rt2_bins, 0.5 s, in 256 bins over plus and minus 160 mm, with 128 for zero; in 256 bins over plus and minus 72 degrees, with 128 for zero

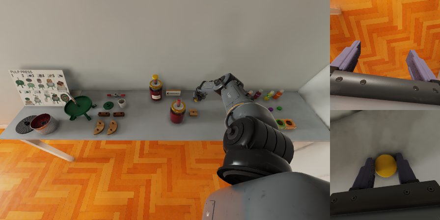R 205 -874 20, 11 -44 -89, -97 -25 0, 44. L 564 343 150, 11 -9 -99, 8 -99 10, 94. Base. Head -68 54. Camera 188 -68 872, 22 -55 -81, -93 -38 0

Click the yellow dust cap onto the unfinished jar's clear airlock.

0 131 136 157 128 128 131 162 128 128 128 128 128 128 0 128 128 128 128 128
